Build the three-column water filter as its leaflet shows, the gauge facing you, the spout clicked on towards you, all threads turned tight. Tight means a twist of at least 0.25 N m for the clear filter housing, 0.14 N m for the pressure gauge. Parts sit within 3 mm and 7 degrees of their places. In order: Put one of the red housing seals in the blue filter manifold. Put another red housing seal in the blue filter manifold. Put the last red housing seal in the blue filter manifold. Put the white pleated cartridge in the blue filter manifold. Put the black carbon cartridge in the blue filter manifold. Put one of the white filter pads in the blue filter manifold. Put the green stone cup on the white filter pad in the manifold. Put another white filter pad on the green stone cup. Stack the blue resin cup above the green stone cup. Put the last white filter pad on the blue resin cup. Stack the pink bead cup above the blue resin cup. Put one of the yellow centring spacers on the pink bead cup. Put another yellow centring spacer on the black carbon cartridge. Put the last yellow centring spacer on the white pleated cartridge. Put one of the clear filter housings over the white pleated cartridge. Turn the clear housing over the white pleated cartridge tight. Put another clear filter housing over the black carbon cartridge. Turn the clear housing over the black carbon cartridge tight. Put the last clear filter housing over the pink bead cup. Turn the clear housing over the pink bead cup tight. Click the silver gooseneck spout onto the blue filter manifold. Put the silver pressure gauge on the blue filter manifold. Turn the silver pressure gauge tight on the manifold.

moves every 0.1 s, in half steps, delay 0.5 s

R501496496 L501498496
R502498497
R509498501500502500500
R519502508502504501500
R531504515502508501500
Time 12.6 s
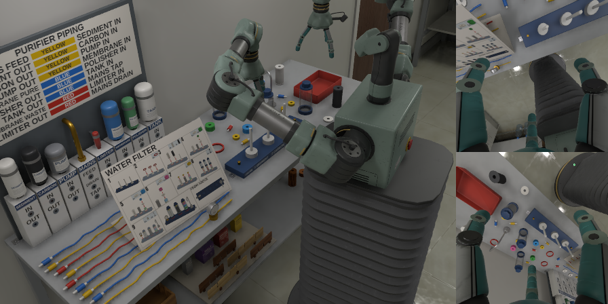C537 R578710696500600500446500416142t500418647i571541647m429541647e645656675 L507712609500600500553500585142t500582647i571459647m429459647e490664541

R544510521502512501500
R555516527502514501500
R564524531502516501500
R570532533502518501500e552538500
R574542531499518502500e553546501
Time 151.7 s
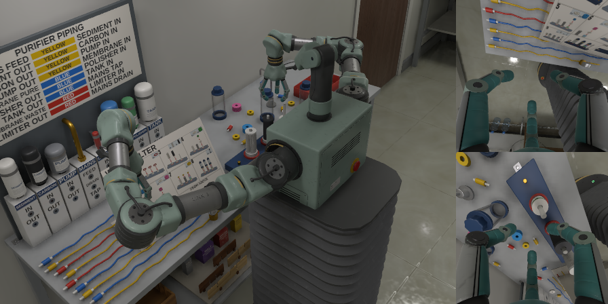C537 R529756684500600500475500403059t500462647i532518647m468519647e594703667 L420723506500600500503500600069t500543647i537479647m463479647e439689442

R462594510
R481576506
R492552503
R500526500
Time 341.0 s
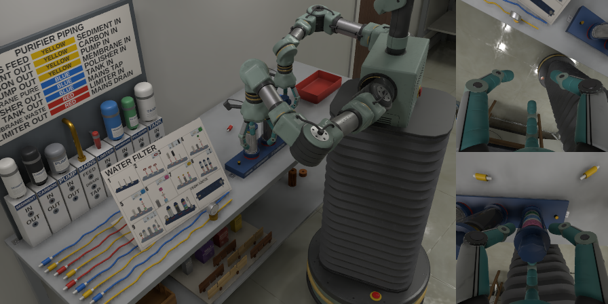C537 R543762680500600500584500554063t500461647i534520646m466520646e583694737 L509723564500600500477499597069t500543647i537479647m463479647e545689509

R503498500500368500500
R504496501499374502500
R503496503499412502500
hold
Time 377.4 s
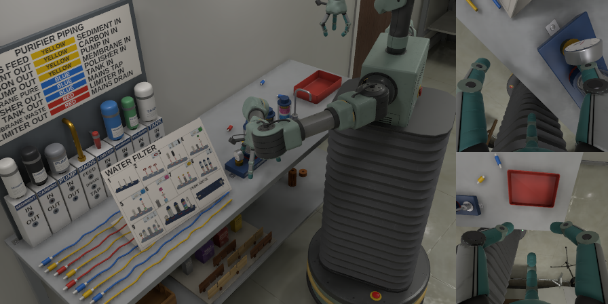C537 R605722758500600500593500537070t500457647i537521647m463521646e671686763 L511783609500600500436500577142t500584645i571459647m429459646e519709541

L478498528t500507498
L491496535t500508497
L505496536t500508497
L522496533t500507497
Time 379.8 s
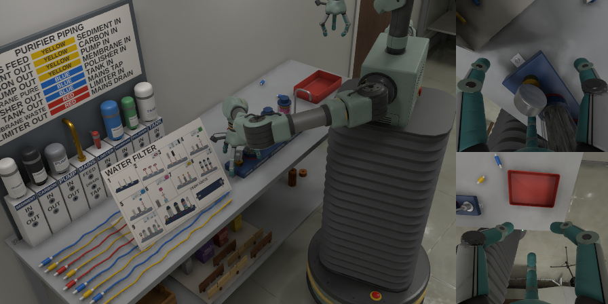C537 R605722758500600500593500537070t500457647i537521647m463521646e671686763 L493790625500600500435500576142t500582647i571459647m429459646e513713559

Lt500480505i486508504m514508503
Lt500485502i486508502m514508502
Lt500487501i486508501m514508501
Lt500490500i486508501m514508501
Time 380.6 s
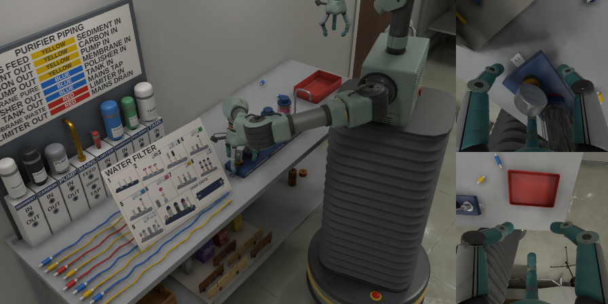C537 R605722758500600500593500537070t500457647i537521647m463521646e671686763 L493790625500600500435500576093t500553654i548472652m452472652e513713559

Lt500492497i495503498m505503498
Lt500477495i483510496m516509496
L501500498i485509496m513508496
L501502498m511506497
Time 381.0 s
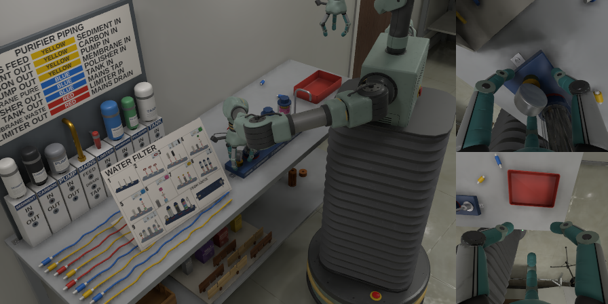C537 R605722758500600500593500537070t500457647i537521647m463521646e671686763 L493790625500600500435500576064t500543653i534480652m467481651e513713559

Lt500494498i493504497m506503498
Lt500489494i485509492m514508493
Lt500482491i476514486m523513487
L501500498t500479489i472516483m527515484
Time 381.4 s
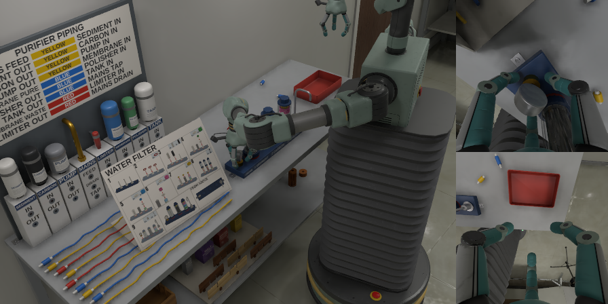C537 R605722758500600500593500537070t500457647i537521647m463521646e671686763 L493790625500600500435500576040t500527649i525486649m476486649e513713559

Lt500481491i475514485m524514486
Lt500485493i478512488m520511489
hold
L503498497500502500500
L503498497500516500500m521510489
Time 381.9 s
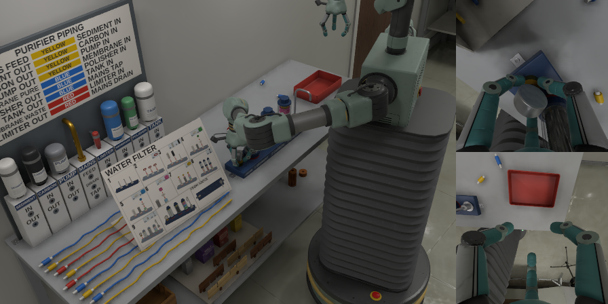C537 R605722758500600500593500537070t500457647i537521647m463521646e671686763 L493791625500600500435500576025t500519647i519489647m481490647e513714559

L503498497500532500500
L501498498500544500500
L501498498500548500500
L501498498500548500500t500483492i476514486m524511487
L501498498500546500500t500481490i475516484m527511485
L501498498501536498500t500479489i474519482m530512482
L503498497500526500500m531511482
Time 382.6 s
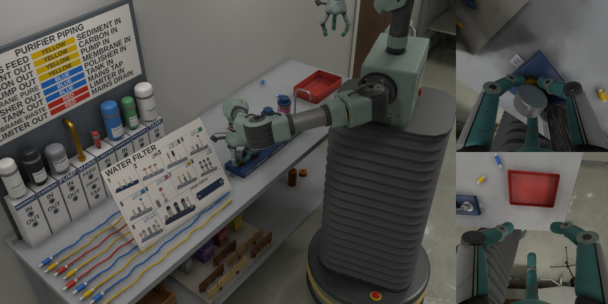C537 R605722758500600500593500537070t500457647i537521647m463521646e671686763 L493791625500600499445500584025t500519647i519489647m481490647e513713560

L503498497500520500500i475521482m531510482
L503498497500518500500i476521482
L503498497500514500500
L503498497502510501500i476522482m532509482
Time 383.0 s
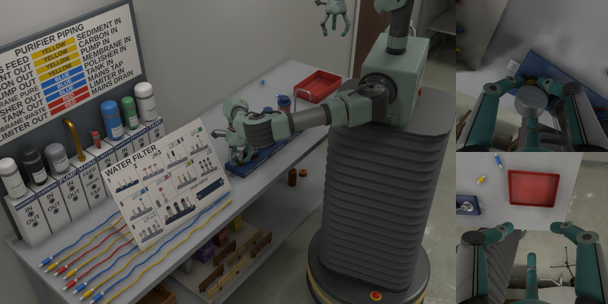C537 R605722758500600500593500537070t500457647i537521647m463521646e671686763 L493791625500600499468501595025t500519646i517487647m480492647e513712560

L503498497502508501500
L501498498500506500500
L501498498500506500500i477523482m532507482
L501498498500508500500
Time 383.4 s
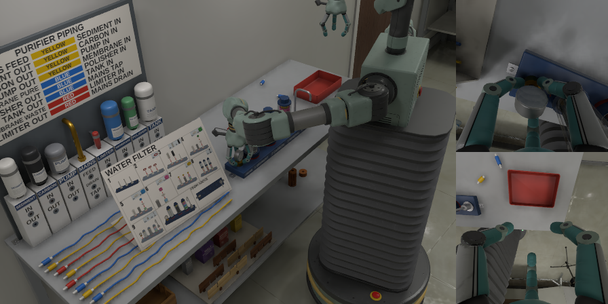C537 R605722758500600500593500537070t500457647i537521647m463521646e671686763 L493791625501600499484501599025t500518646i516487647m480492647e512711560

hold
L501498498500508500500
Li477524482m533507482
L501498498500508500500
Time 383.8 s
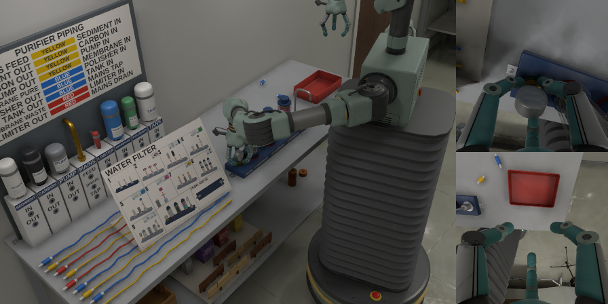C537 R605722758500600500593500537070t500457647i537521647m463521646e671686763 L493791625500600500488500599025t500518646i516487647m480492647e512711560

L503498497500508500500
L500498497502508501500t499479489i477524482m533506482
L500498497502508501500
hold
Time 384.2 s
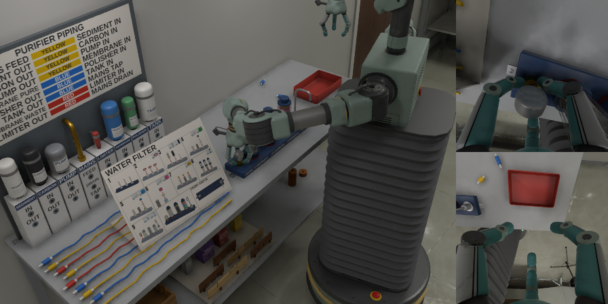C537 R605722758500600500593500537070t500457647i537521647m463521646e671686763 L493791625501600500491500600025t500518646i517487647m480492647e512711560

L501498498500506500500
L500498497500506500500
L500498497500508500500t499479489i478524482m533508481
L500498497500508500500
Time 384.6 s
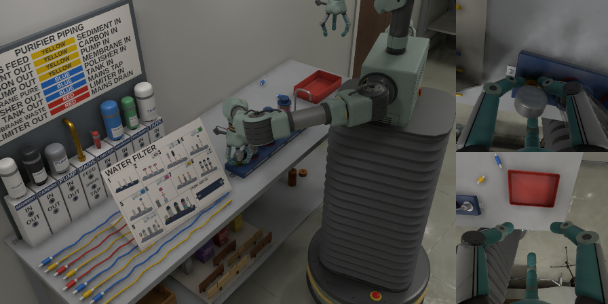C537 R605722758500600500593500537070t500457647i537521647m463521646e671686763 L493791625500600500495500600025t500518646i517488647m481491647e512710560

L501498498500498500500
hold
hold
hold
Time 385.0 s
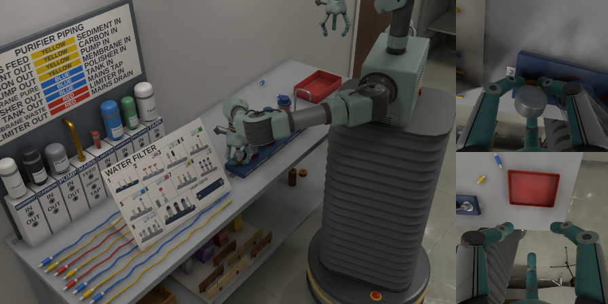C537 R605722758500600500593500537070t500457647i537521647m463521646e671686763 L493791625500600500498500600025t500518646i517488647m481489647e512710560

hold
Lt499486494i483515490m521509490
Lt500497499i496504498m506501498
L501496498t500501500i501500500m499499500
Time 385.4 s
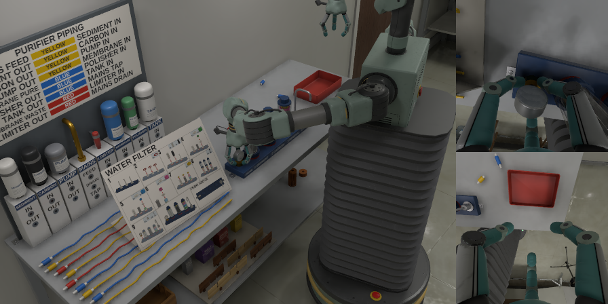C537 R605722758500600500593500537070t500457647i537521647m463521646e671686763 L493791625500600500497500600025t500518646i517488647m482489647e512710560

Lt500502500i502499500m499498500
Lt500503500i503499500m498498500
Lt500506499i504499499m497497499
Lt500511499i509497499m491495499
Lt500509500m494497500
Li505498500
Lm499500500
Lt500501500
hold
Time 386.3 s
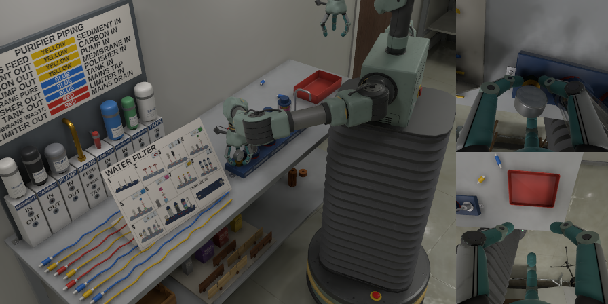C537 R605722758500600500593500537070t500457647i537521647m463521646e671686763 L493791625500600500498500600032t500523647i520486647m478487647e512710560

L501490496
L501472496
L501446498
L501416498
L503392497
L505376497
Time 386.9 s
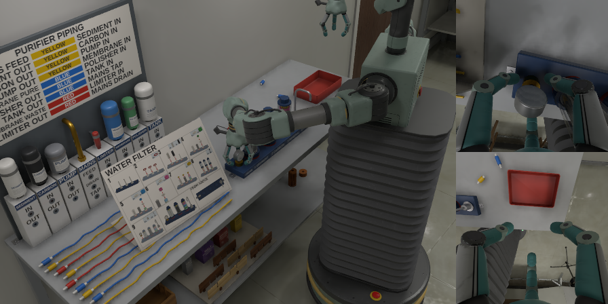C537 R605722758500600500593500537070t500457647i537521647m463521646e671686763 L493791625500600500498500600048t500532646i527484646m473484647e512710560

L511370494
L519370490
L529372485
L543376482
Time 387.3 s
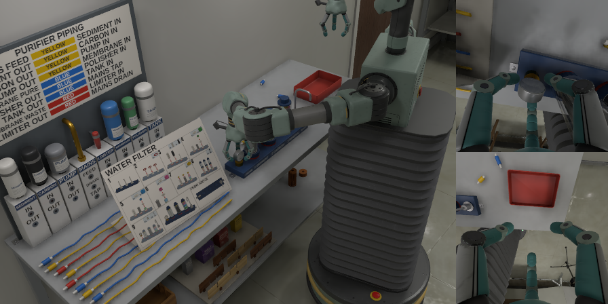C537 R605722758500600500593500537070t500457647i537521647m463521646e671686763 L493780625500600500498500600048t500532646i527484646m473484647e513703559

L554382475
L566390470
L573398468
L574406467
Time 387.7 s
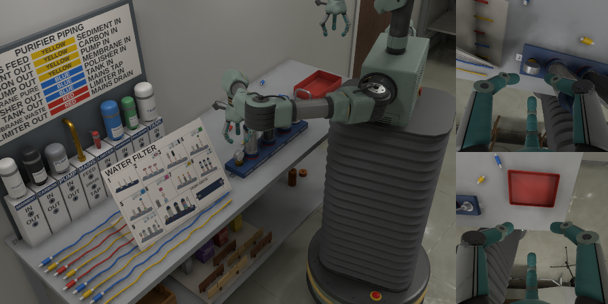C537 R605722758500600500593500537070t500457647i537521647m463521646e671686763 L495757624500600500498500600048t500532646i527484646m472484647e514689555

L567420469
L551440475
L536460483
hold
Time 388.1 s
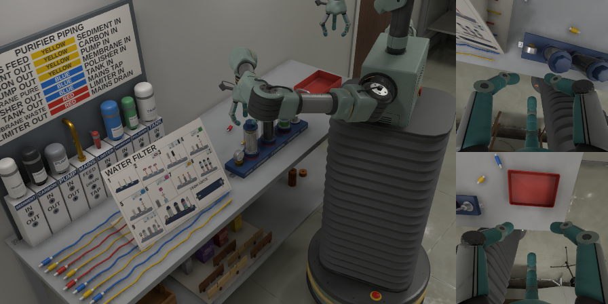C537 R605722758500600500593500537070t500457647i537521647m463521646e671686763 L505736620500600500498500600048t500532646i527484646m472484647e519678549

L507490495
hold
hold
hold
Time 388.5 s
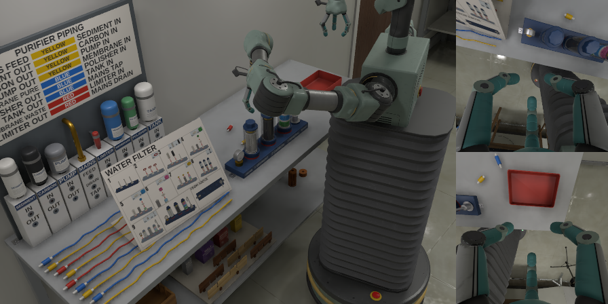C537 R605722758500600500593500537070t500457647i537521647m463521646e671686763 L516723615500600500498500600048t500532646i527484646m472484647e523672545

hold
hold
hold
hold
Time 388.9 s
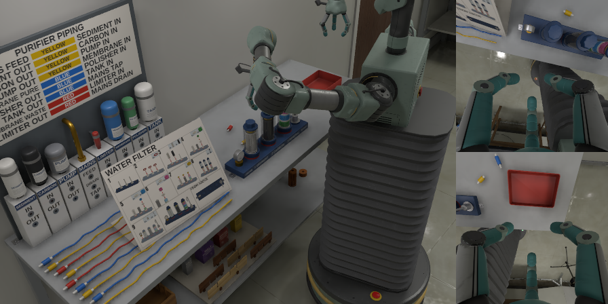C537 R605722758500600500593500537070t500457647i537521647m463521646e671686763 L518721614500600500498500600048t500532646i527484646m472484647e523672545

hold
hold
hold
hold
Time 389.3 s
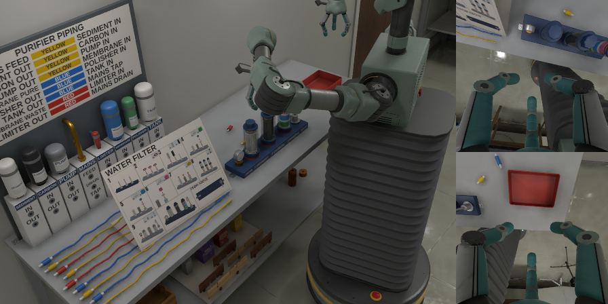C537 R605722758500600500593500537070t500457647i537521647m463521646e671686763 L518721614500600500498500600048t500532646i527484646m472484647e523672545

hold
hold
hold
hold
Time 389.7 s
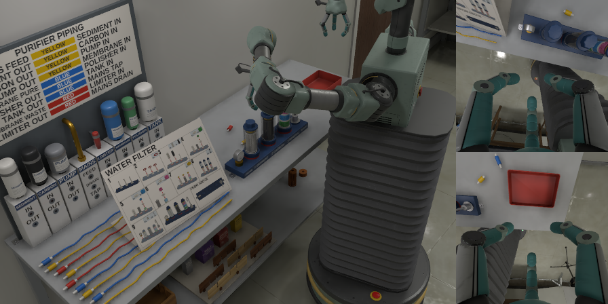C537 R605722758500600500593500537070t500457647i537521647m463521646e671686763 L518721614500600500498500600048t500532646i527484646m472484647e523672545

done
